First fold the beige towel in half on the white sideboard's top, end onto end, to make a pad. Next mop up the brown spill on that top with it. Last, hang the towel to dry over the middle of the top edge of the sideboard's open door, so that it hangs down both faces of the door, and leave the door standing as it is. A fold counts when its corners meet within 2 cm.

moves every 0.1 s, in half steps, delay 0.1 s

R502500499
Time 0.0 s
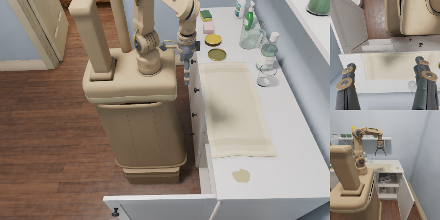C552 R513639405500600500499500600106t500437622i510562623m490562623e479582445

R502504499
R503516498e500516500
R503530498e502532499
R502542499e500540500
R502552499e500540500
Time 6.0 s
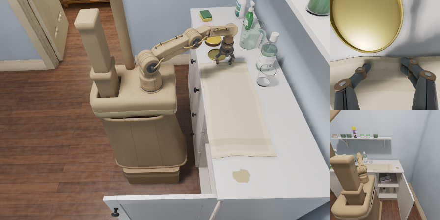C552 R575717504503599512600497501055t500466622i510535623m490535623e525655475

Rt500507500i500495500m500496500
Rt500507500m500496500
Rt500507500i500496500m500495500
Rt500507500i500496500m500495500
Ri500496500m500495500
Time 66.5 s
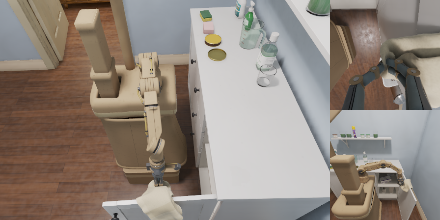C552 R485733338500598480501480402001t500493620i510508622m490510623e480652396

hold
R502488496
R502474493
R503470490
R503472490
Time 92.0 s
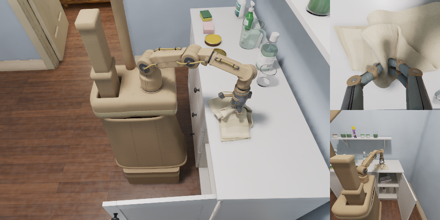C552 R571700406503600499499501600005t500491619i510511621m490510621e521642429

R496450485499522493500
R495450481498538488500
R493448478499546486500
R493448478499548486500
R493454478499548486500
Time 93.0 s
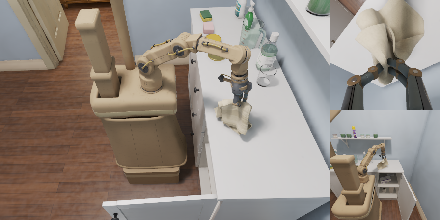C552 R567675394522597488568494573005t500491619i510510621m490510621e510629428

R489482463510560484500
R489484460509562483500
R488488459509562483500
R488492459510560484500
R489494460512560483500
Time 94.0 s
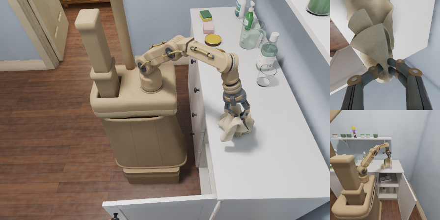C552 R561669374531592476589463473004t500491619i510510621m490510622e505628423

R490494462510562484500
R490496465510558484500i500483492
R495498478507534489500
R498498491502512496500t500520489
hold
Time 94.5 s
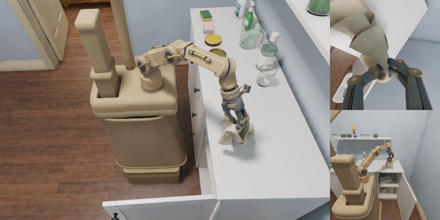C552 R558668365531590469559457432004t500491619i510510621m490510622e505631419

R501500502
hold
Rt500520488
Rm500481491
hold
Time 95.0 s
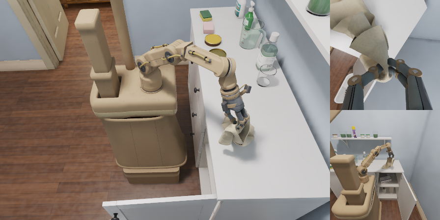C552 R558668365531590468558456431004t500491619i510510621m490510622e505631420

hold
Ri500482492
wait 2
R479490481498510497500
R457480462496520495500
R448476457497522492500
R450478456497522492500
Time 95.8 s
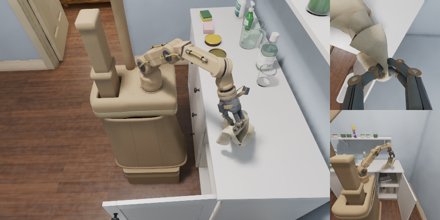C552 R553666361530589465552454428004t500491620i510510622m490510622e502629419

R452480459497524492500
R455482462495524494500
R455482462495522494500
R453486460495522494500
R454488458495522494500t500521488
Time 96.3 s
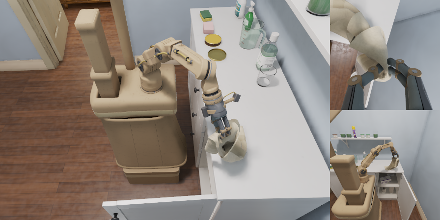C552 R540661349528585456533448421004t500491619i510510622m490510622e496627417

R452490459493520495500m500481490
R451492460493518495500
R451492460493518495500
R451494457492518496500
R452498459492518496500
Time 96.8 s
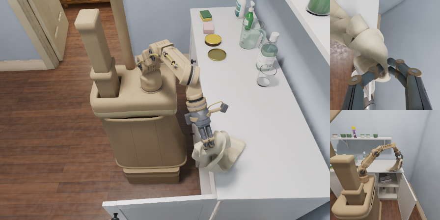C552 R526658338524581447515443419004t500492619i510510622m490510623e491626415

R452498462493518495500i500481491
R453498463493518495500
R455498462492518493500
R459496464492516496500
R474498477496510498500
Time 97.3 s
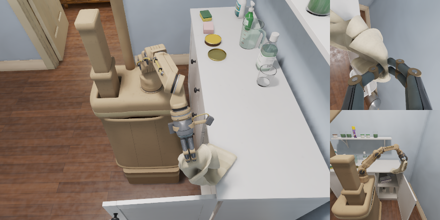C552 R511657326518576438497437422004t500492619i510510622m490510623e486629410

hold
hold
hold
hold
hold
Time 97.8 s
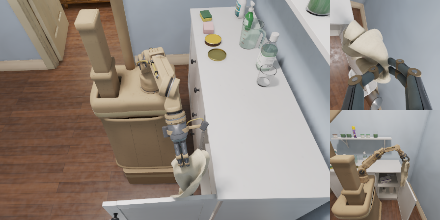C552 R508657324517575436495436423004t500492619i510510622m490510623e486630410

R504498502
hold
hold
hold
hold
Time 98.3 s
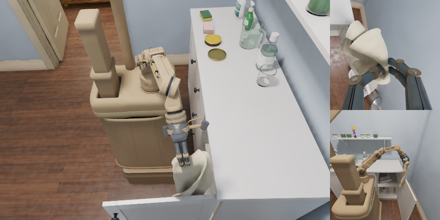C552 R509657324517575436495436423004t500492619i510510622m490510623e486629410

hold
hold
hold
hold
hold
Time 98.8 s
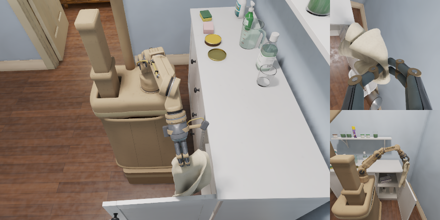C552 R509657324517575436495436423004t500492619i510510622m490510623e486629410

hold
hold
hold
hold
hold
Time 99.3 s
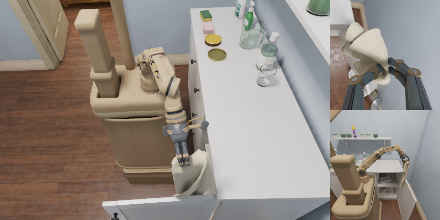C552 R509657324517575436495436423004t500492619i510510622m490510623e486629410

hold
hold
hold
hold
hold
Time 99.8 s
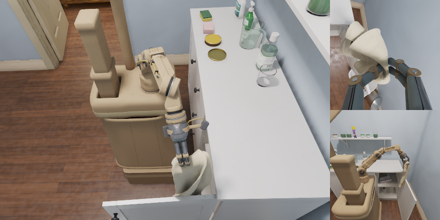C552 R509657324517575436495436423004t500492619i510510622m490510623e486629410

hold
hold
hold
hold
hold
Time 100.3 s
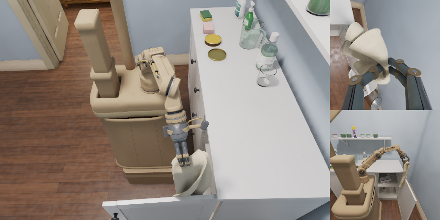C552 R509657324517575436495436423004t500492619i510510622m490510623e486629410

hold
hold
hold
hold
hold
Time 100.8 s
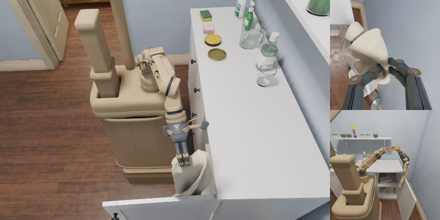C552 R509657324517575436495436423004t500492619i510510622m490510623e486629410

hold
hold
hold
hold
R503498500
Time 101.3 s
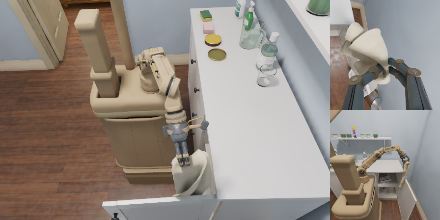C552 R509657324517575436495436423004t500492619i510510622m490510623e486629410

R503490500e500486503
R501476502e500470503
R501460502e500460503
R503450500e500460497
R502442499e502462493
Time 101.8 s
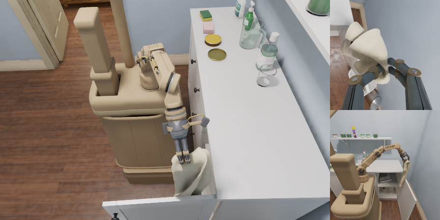C552 R509652325517575436495436423004t500492619i510510622m490510623e486624410

R502448499e500460497
R503454500e500456500
R503456500e500454503
R503456500e500454503
R503456500e500454503
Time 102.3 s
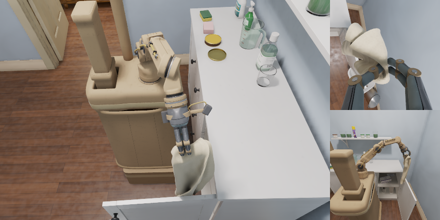C552 R509638324517575436495436423004t500492619i510510622m490510623e486613409

R503460500e498452504
R503472500e498454507
hold
hold
R501500502
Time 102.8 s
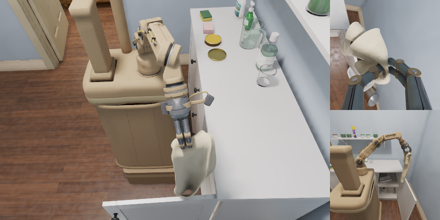C552 R509629324517575436495436423004t500492619i510510622m490510623e486601410

hold
hold
hold
R486478498493502501500
R471458495487502503500
R465450495484502502500
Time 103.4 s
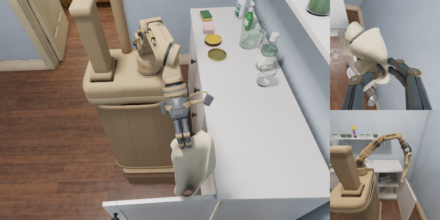C552 R507628324516574435495435425004t500492619i510510622m490510623e485601411

R467452493484504502500
R470458491484504502500
R473464488485504504500m500480490
R474470483484504502500
R474476477481502502500
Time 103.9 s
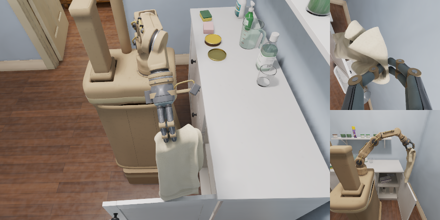C552 R498616322513564425495424435004t500492619i510511623m490510623e481597414

R474484470480502503500
R475490466480504503500i500480490
R477496462480504503500
R479500458480504503500
R479502458480504503500
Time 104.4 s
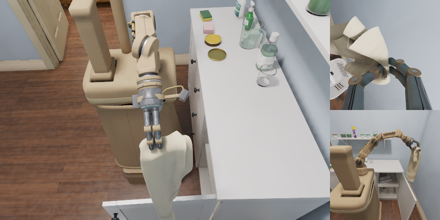C552 R490612313509550414496414449003t500493619i510511623m490511623e479597413

R481502459480504503500
R481502459478504502500
R482502461480502503500
R489500476487502503500
hold
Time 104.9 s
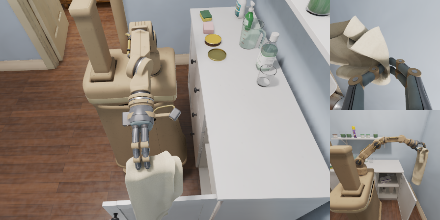C552 R484612302506534406497406466003t500493619i510511623m490511623e477603407

hold
hold
hold
hold
hold
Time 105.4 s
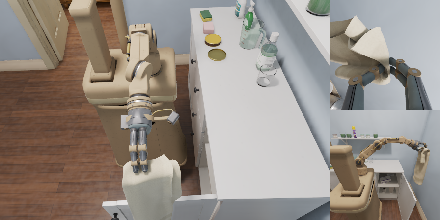C552 R483612301505532405497405468003t500493619i510511623m490511623e477604407

hold
hold
hold
hold
hold
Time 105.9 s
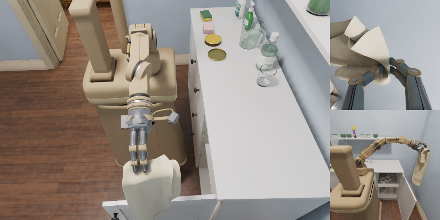C552 R483612301505532405497405468003t500493619i510511623m490511623e477604407

hold
hold
hold
hold
hold
